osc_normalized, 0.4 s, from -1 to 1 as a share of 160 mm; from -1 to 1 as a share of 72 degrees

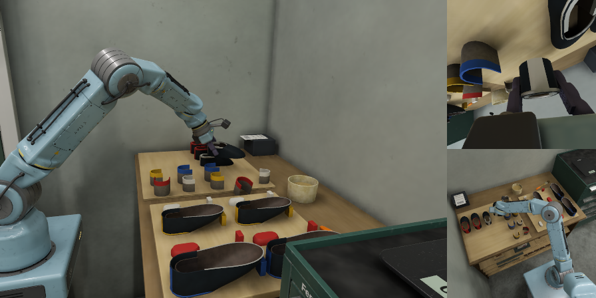R 649 207 96, 51 -1 -86, 32 93 18, 46. Camera 357 -820 416, 29 92 -28, 96 -29 3

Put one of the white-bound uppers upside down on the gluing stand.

[0.066, 0.058, 0.158, 0.287, -0.059, -0.438, -0.22]
